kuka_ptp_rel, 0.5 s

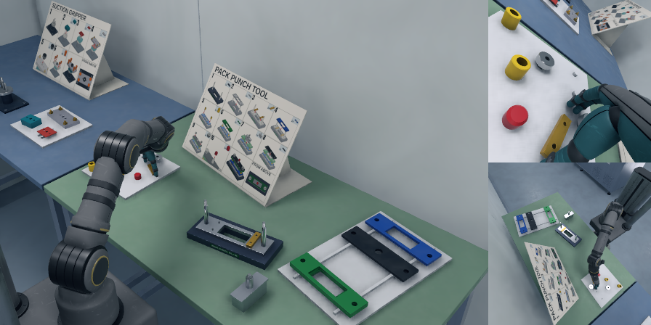R joints -23 45 9 73 29 36 -60, 523 350 20, 0 1 -100, 37 93 1, 76, tips 12 -5 104, 20 84 105, 6 83 105. Torso joints 496. Base. Camera -328 -859 1013, 60 57 -56, 69 -73 -1

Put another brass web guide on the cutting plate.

PTP_REL {A1 -0.03, A2 -0.08, A3 0.05, A4 0.23, A5 0.01, A6 -0.17, A7 0.00}
GRIP(65.8)
SET_thumb({thumb_x 0.6, thumb_y 5.1, thumb_z 0.0})
SET_index({index_x -0.2, index_y -4.4, index_z 0.0})
SET_middle({middle_x -0.4, middle_y -4.0, middle_z 0.7})
